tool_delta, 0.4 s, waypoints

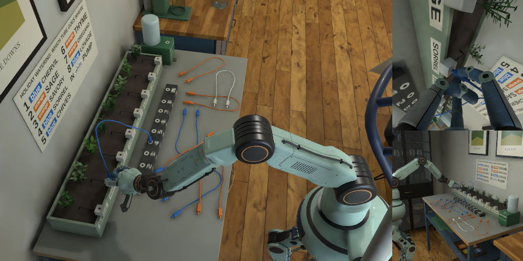R -294 1118 697, -76 49 42, -37 -86 34, 17, tips 0 27 105, 11 2 144, -11 4 144. Base. Camera 2072, 0 77 64, 100 -1 0

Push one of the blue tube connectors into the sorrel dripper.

R500495500499500500485t500500500i486497493m513497494
